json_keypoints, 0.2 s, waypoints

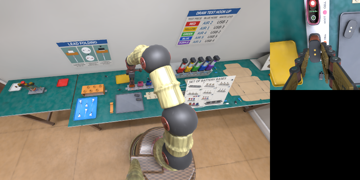R 630 231 103, 0 0 -100, -99 -13 0, 27. Base. Camera 47 196 930, 51 0 -86, 1 -100 0
{"arm": {"points": [630.1, 230.8, 222.6, 653.2, 233.7, 102.6, 606.7, 227.7, 102.7]}, "base": [0.0, 0.0, 0.000]}

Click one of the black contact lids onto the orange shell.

{"arm": {"points": [630.0, 230.7, 218.8, 649.5, 233.2, 98.8, 610.4, 228.1, 98.8]}, "base": [-0.1, 0.0, 0.000]}
